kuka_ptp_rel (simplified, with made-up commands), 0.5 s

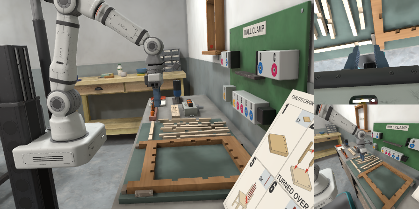R joints 5 7 120 0 53 -1, 465 -33 186, -1 0 -100, -5 -100 0, 32. Torso joints 400. Camera 548 -1002 383, -9 97 -21, 99 7 -8

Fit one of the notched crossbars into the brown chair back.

PTP_REL {A1 -12.34, A2 13.79, A3 -10.72, A4 -0.39, A5 -3.10, A6 14.43}
